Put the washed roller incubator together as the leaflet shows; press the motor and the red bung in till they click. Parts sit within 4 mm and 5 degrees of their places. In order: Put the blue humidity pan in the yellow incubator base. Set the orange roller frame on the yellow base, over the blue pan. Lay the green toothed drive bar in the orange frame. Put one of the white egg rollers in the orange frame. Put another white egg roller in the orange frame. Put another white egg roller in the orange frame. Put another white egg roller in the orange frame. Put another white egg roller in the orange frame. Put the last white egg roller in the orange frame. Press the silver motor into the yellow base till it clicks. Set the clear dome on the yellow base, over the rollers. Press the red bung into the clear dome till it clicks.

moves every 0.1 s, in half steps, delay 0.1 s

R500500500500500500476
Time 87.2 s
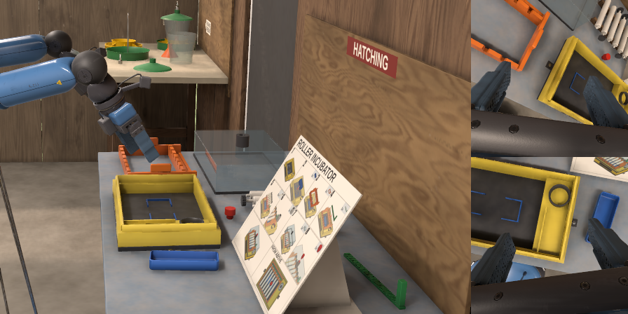C516 R450621674549585520550492414094e345587681 L420620781567574501544460420094e300583780

R504502494 L497500510498496501500
R514508485501502502500 L493500522494492502500
R528520465500512511500 L490502538480474505500
R541532443497524522500 L486504551465452510500
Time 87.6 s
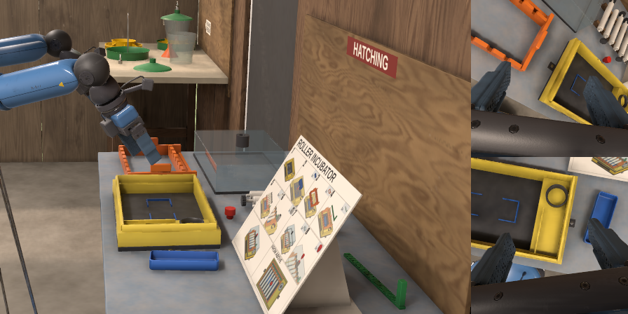C516 R452622672548586519548493413087e347587681 L419620784566575501549457424094e300583779

R552540426495536529500 L486506556458436513500
R560544417495544534500 L486506556456428513500
R559542420497544529500 L485504554456424513500
R557536427500540517500 L484504550457422511500
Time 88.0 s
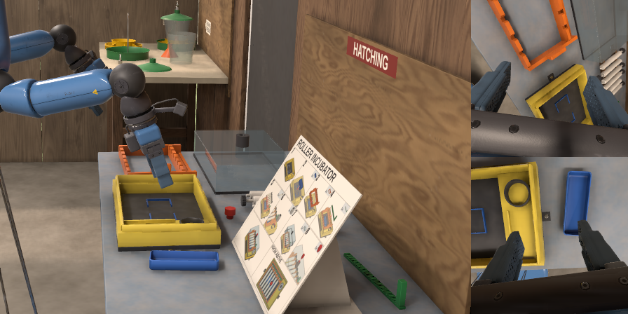C516 R466632654529595505519499402070e372587674 L415621798556583507582446482094e305585774

R543528442501528508500 L484504546461422510500
R527518463499514504500 L484504544462422507500
R514508480 L486502543465420504500
R504502494499502498500 L487502541467418503500
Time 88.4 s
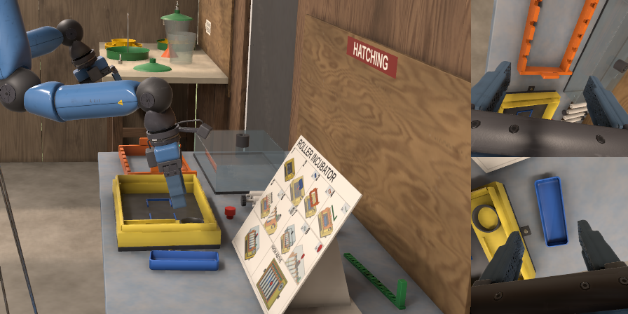C516 R473637644525597502506500400070e383585670 L412622807545588512576454546094e311586773

L488502538466416501500
L487504536468416499500
L487504536471416495500
L489502536471416495500
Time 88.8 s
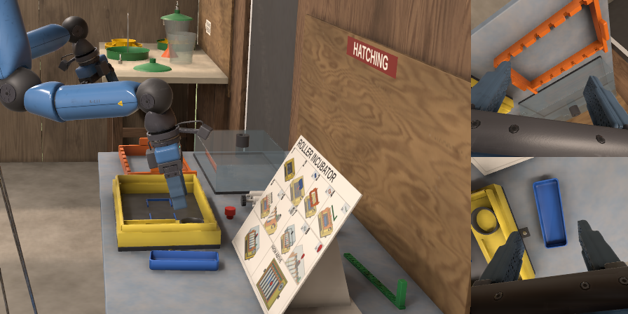C516 R473637644526597501505500400070e382585670 L409623815538591516537469588094e315587774

L489500536473416495500
L489502536474416492500
L488502538475416490500
L488502538475416490500
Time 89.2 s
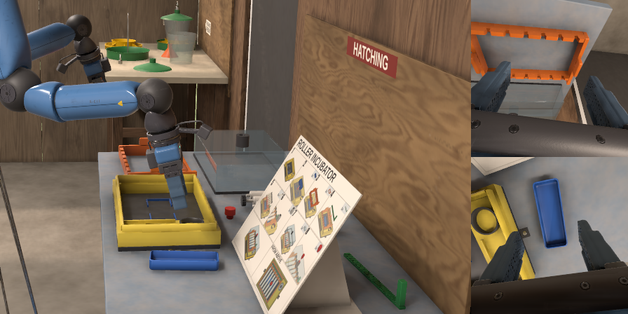C516 R473637644526597501505500400070e382585670 L406623824531593519466492594094e320587775

L488502538477416489500
L489502542479414488500
L489502546478416486500
L488502549478422486500
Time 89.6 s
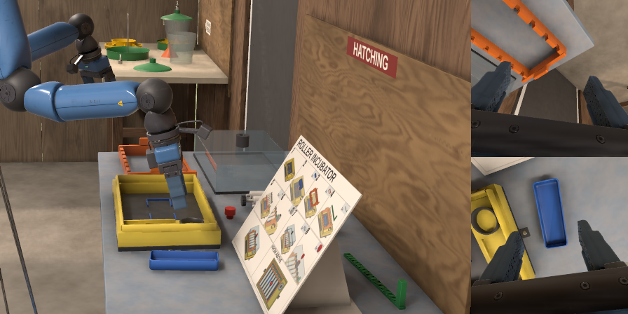C516 R473637644526597501505500400070e382585670 L404624832526594521421509561094e324588776

L488502545483438489500
L489500536491460493500
L493500522496480495500
L496500508499492498500
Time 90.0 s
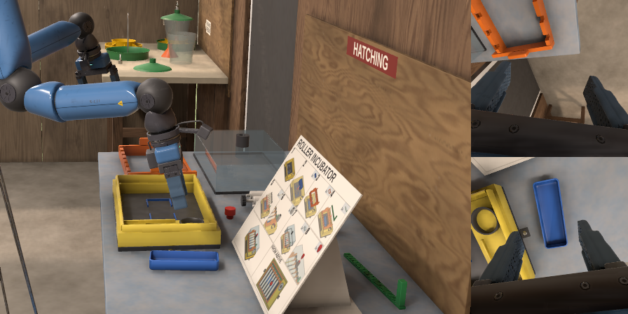C516 R473637644526597501505500400070e382585670 L402624841525594521405521523094e328588778

L500498500500498500500
hold
L500500500
hold
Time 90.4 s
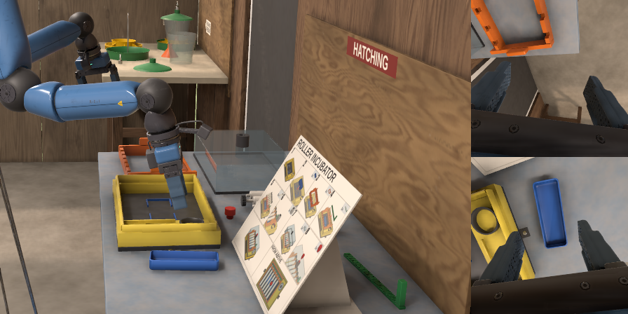C516 R473637644526597501505500400070e382585670 L402624841525594521405521522094e328588778

hold
L498500501
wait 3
R500504500 L500504500
R500516500e502516499 L500516500e500516500
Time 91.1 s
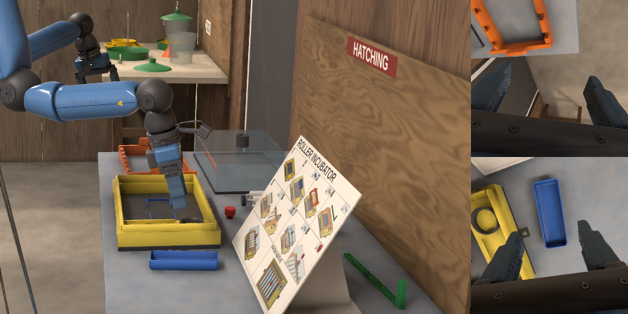C516 R473637644526597501505500400070e382585670 L401624841525594521405521522094e328588778

R500532500e502534499 L500532500e500534500
R500544500e502542499 L500544500e500542500
R500548500e502540499 L500548500e497540499
R500546500e502540499 L500546500e497540499
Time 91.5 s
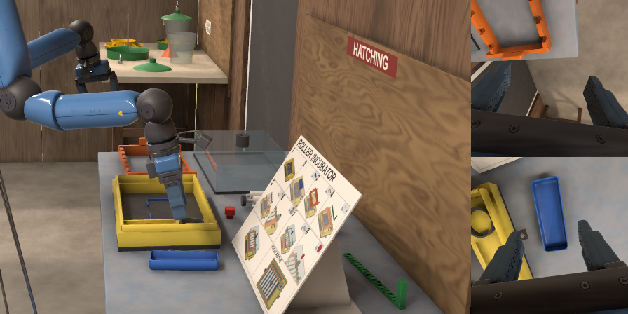C516 R473645644526597501505500400070e382593670 L401632841525594521405520522094e327596778

R500540500e502540499 L500540500e500540500
R500538500e502540499 L500538500e500540500
R500538500e500540500 L500540500e500540500
R500538500e500540500 L500538500e500540500
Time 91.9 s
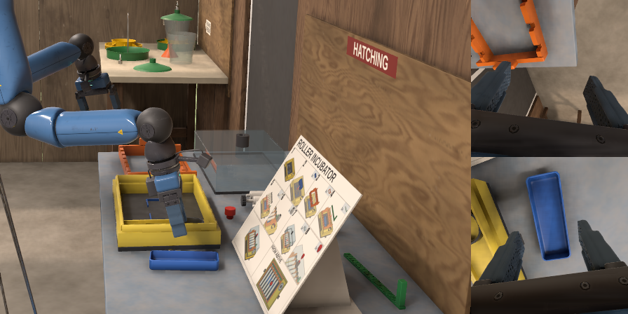C516 R473653644526597501505500400070e382600670 L401641841525594521405520522094e327603778

R500534500e502540499 L500534500e500540500
R500524500e502538499 L500524500e503540501
R500510500 L500510500
R498502501
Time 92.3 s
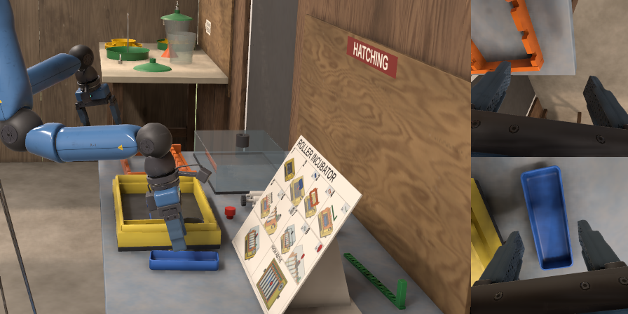C516 R473661644526597501505500400070e382610670 L402649841525594521405521522094e328613778

hold
hold
hold
R502506499
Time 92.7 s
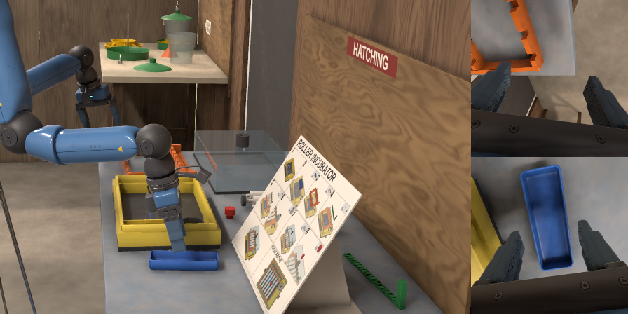C516 R473661644526597501505500400070e382609670 L402648841525594521405521522094e328612778

R504512499
R506522500501500502500
R509532501
R511534500
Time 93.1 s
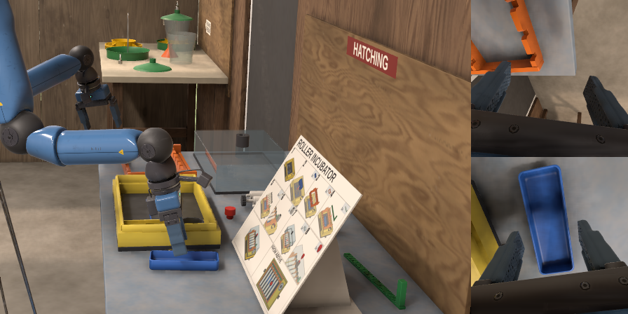C516 R474665644525597502505500400070e384609669 L402648841525594521405521522094e328612778

R509532501
R506522500
R502514499500500500480
hold
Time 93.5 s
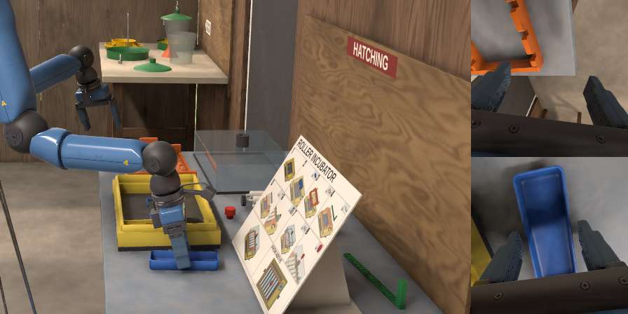C516 R476671645525597502505500400070e385609669 L402648841525594521405520522094e328612778

hold
R500500500
hold
hold
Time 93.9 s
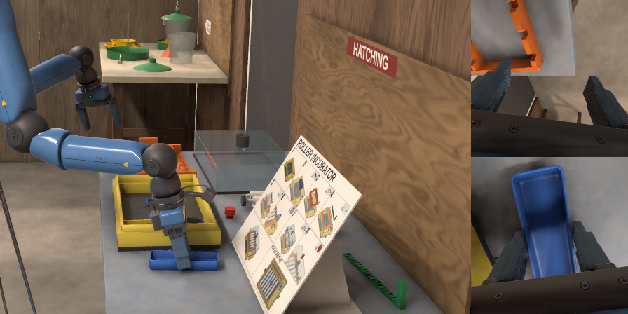C516 R476671644525597502505500400054e385609669 L402648841525594521405521522094e328612778

R500498500
R500490500
R500480500500498500500
R499460504500494500500
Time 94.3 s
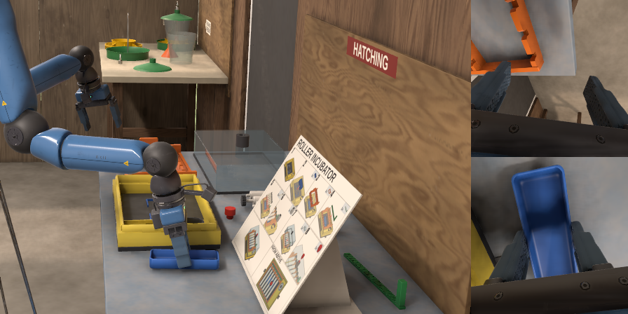C516 R476670644525597502505500400054e385609669 L402648841525594521405520522094e328612778

R498440511500488500500
R491424535500474500500
R486418562500460500500
R479432590500446500500
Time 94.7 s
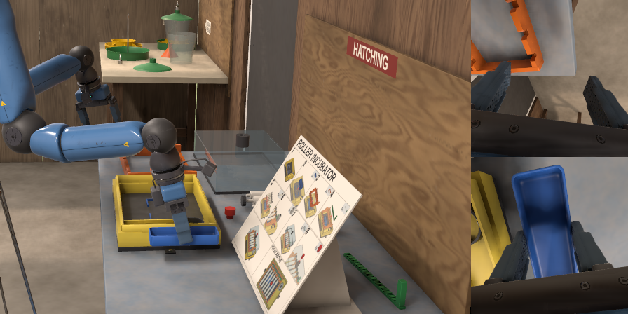C516 R475656650525597505520500402054e384609670 L402648841525594521405520522094e328612778

R474452611501436502500
R471472621503430501500
R470484625503426501500
R468494626501422502500
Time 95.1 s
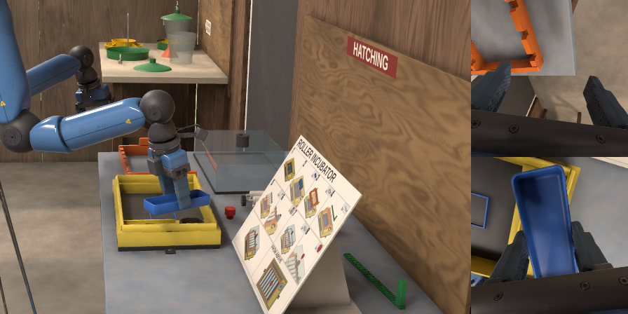C516 R468646677518597517569500428054e380610675 L402648841525594521405520522094e328612778

R468500626502422499500
R468506624502424499500
R468510624501426502500
R469520621501432502500
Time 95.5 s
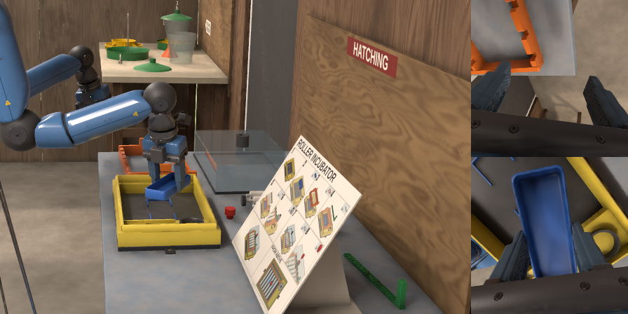C516 R462647701507597524596500471054e380610678 L402648841525594521405520522094e328612778

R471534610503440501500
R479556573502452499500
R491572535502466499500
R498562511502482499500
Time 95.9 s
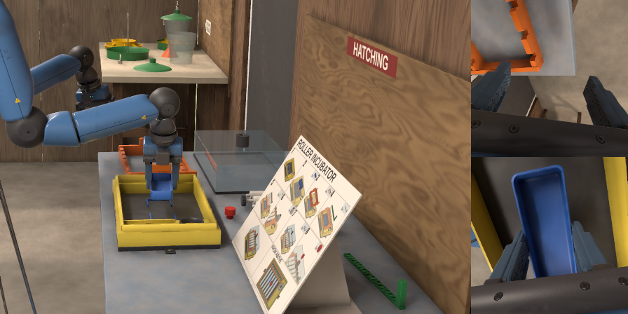C516 R456659721496597525599501514054e382609683 L402649841525594521405520522094e328612778

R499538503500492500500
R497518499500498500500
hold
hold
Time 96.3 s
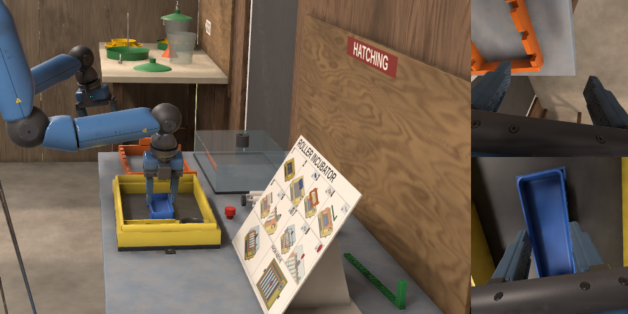C516 R456664721495597525598500517050e382609683 L402648841525594521405520522094e328612778

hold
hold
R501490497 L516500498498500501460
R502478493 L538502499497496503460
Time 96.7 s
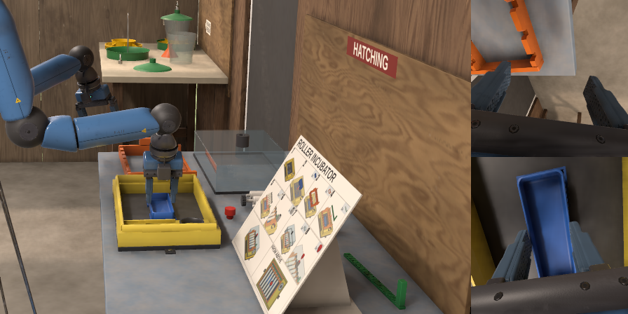C516 R456663721495597525598500517050e382609683 L403648841525595521405520522094e329612779

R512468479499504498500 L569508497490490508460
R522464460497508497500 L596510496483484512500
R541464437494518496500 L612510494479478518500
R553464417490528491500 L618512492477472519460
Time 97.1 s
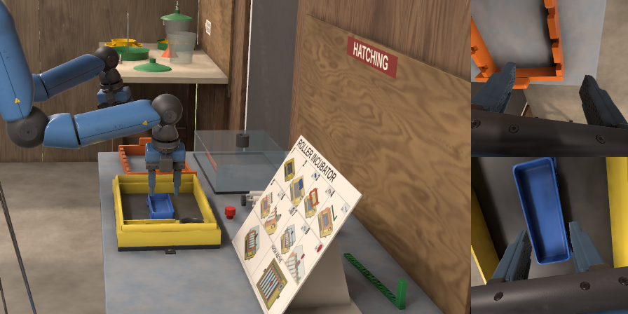C516 R459656715498597524599499513050e383609682 L419650841516598514402515511075e341611788

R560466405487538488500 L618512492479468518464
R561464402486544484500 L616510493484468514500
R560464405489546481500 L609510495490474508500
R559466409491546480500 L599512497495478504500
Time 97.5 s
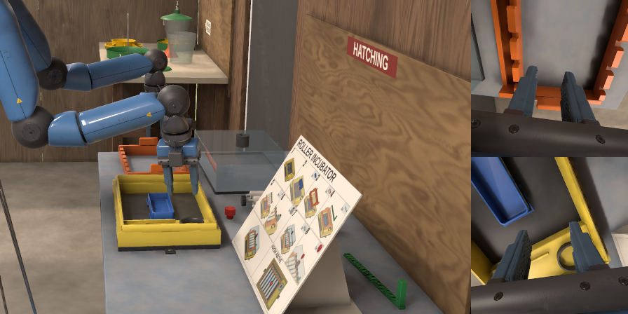C516 R473649694514598513598488483050e387609680 L445653839501600502401501486032e370600801

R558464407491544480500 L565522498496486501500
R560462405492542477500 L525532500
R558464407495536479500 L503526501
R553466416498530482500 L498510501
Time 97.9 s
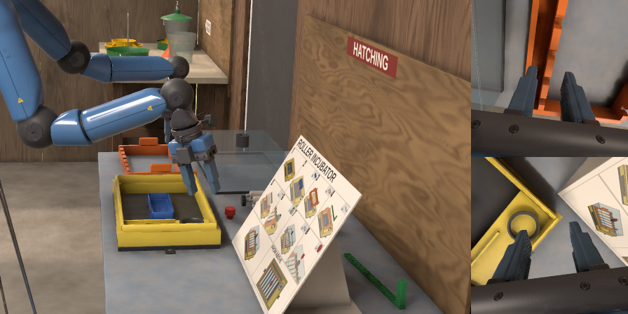C516 R486641673532595501584472454050e390608676 L457658839499600500402499478032e385589806

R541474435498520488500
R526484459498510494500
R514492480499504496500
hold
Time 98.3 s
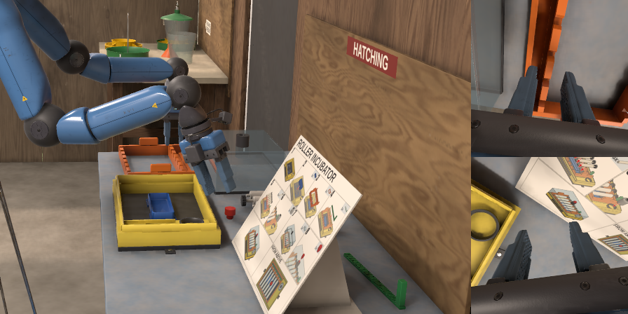C516 R494636661539592495575466444050e395605673 L456659839500600500402500478032e385589806

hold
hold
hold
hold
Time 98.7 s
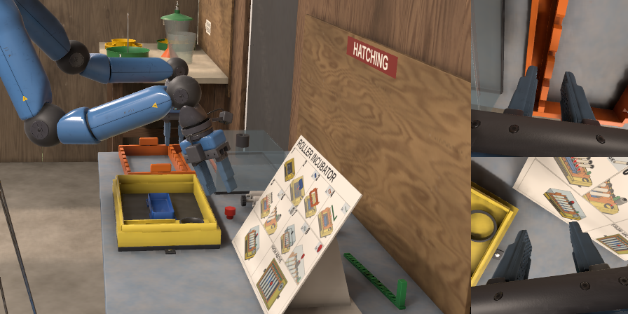C516 R494636661539592495575465444050e396605673 L456659839500600500402500478032e385589806

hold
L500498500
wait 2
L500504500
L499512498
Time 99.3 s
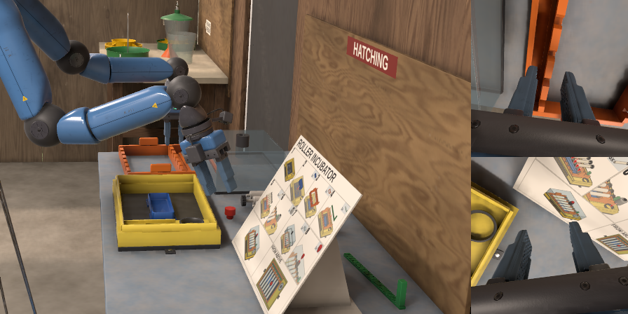C516 R494636661539592495575465444050e396605673 L456659839500600500402500478032e385589806

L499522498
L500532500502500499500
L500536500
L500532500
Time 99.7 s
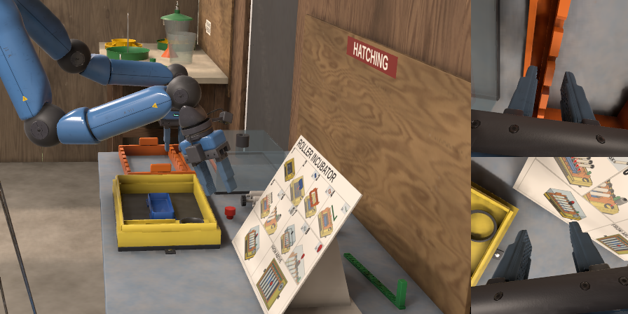C516 R494636661539592495575465444050e396605673 L456665839500600500402500478032e386588806

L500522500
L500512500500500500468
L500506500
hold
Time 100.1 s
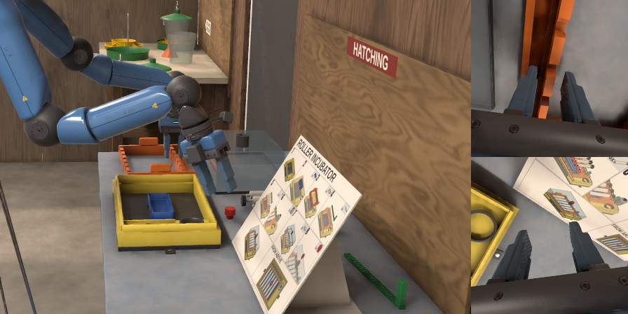C516 R494636661539592495575465444050e396605673 L457669839500600500402500478028e387586807

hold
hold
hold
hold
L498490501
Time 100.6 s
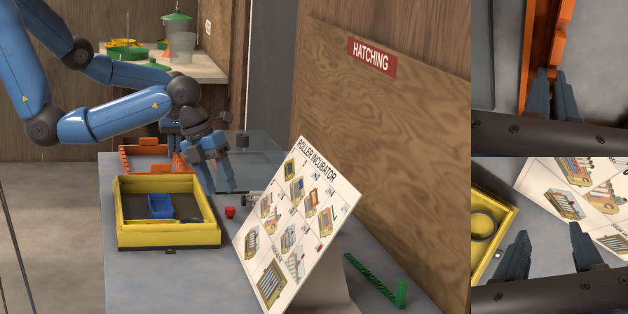C516 R495636661539592495575465444050e396605673 L457669839500600501402500478009e387586807

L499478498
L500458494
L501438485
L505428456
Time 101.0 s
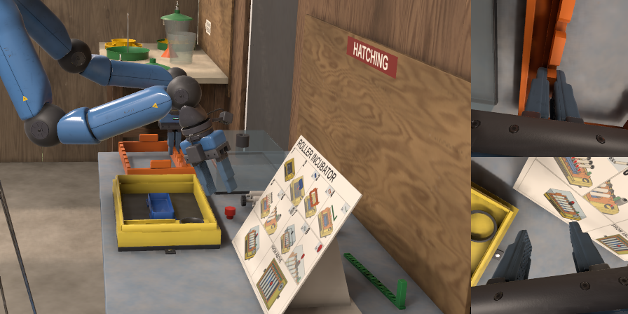C516 R495636661539592495575465444050e396605673 L457665838500600501402500478009e385589805

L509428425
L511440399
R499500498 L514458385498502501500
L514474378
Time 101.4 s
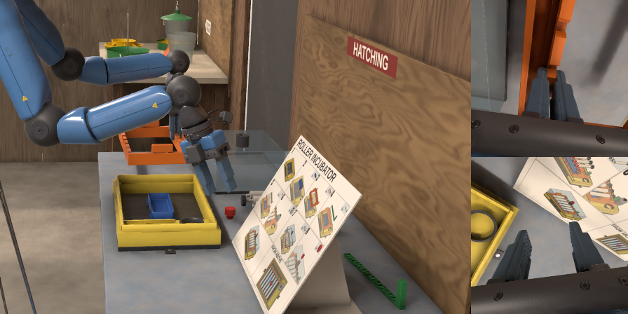C516 R494636661539592495575465444050e396605673 L459649820500600501402501478009e382594795

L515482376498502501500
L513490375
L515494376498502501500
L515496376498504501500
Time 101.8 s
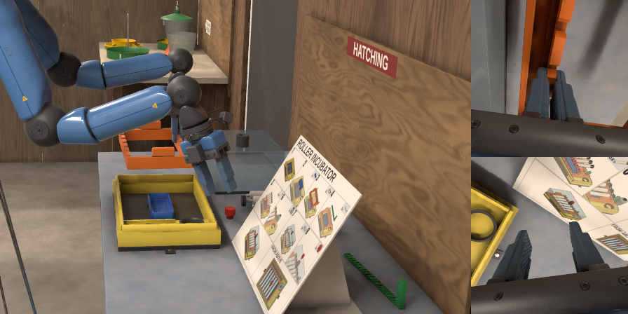C516 R495636661539592495575465444050e396605673 L462646793500600501402500479009e383595783

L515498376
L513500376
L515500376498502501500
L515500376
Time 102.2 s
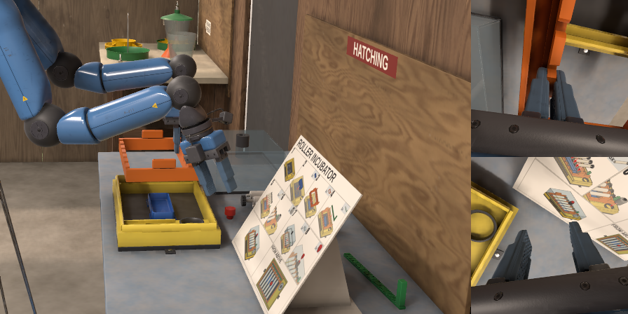C516 R495636661539592495575465444050e396605673 L466646765500600501402500481009e387591772

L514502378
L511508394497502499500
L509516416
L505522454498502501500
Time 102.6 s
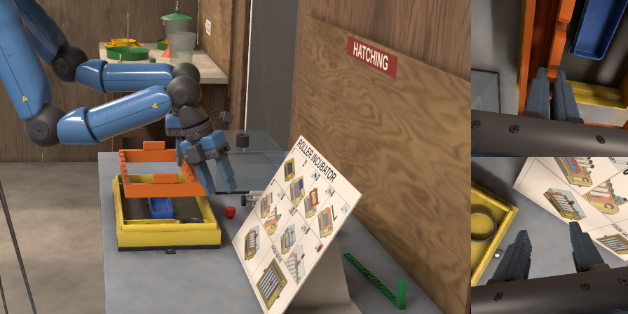C516 R495636661539592495575465444050e395605673 L469647743500600501402500482009e391586763

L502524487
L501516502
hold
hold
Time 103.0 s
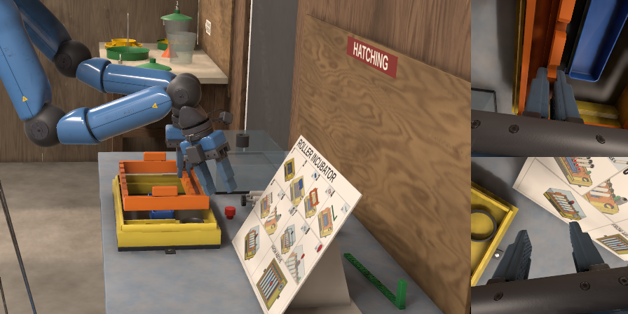C516 R495636661539592495575465444050e395605673 L470652737500600501402500483009e394583760

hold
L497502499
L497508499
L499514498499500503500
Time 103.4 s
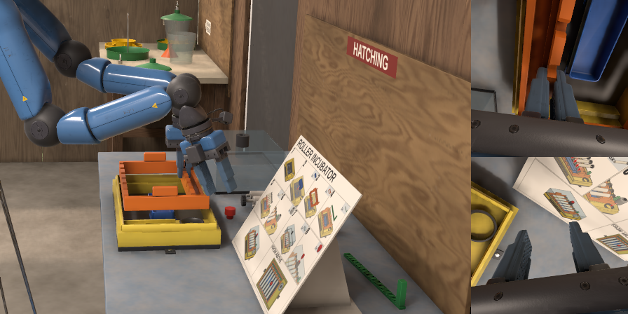C516 R494636661539592495575465444050e395605673 L469653737500600500402500483009e394583760

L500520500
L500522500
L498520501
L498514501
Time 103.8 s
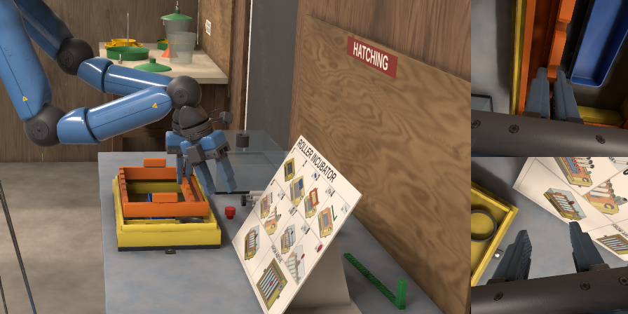C516 R495636661539592495575465444050e395605673 L470658737499600500402499483009e396580759

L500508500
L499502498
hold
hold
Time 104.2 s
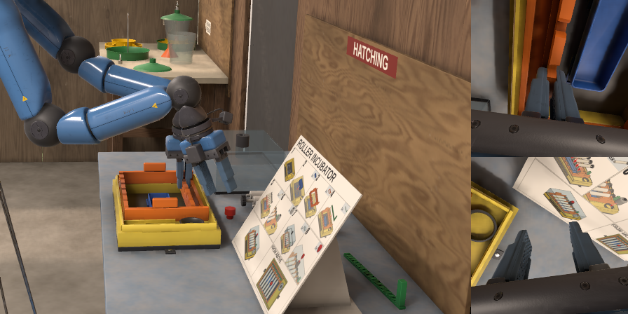C516 R494636661539592495575465444050e395605673 L470659736500600500402500483009e396580759

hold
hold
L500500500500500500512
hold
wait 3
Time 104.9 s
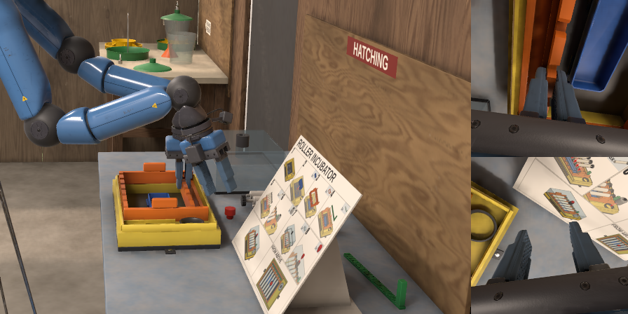C516 R494636661539592495575465444050e395605673 L469659736500600501402500483019e396580759

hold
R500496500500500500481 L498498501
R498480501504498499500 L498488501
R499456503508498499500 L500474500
